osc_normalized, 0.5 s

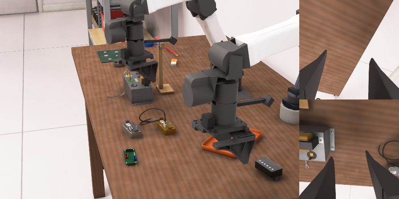R 402 -266 120, -3 -2 -100, -13 99 -2, 56. L 396 296 114, 2 -1 -100, -2 100 -1, 75. Camera 955 1204 706, -32 -86 -39, -93 36 -3

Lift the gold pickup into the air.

[0.036, 0.183, -0.013, 0.133, -0.036, 0.480, -0.49, 0.000, 0.000, 0.000, 0.000, 0.000, 0.000, -1.00]
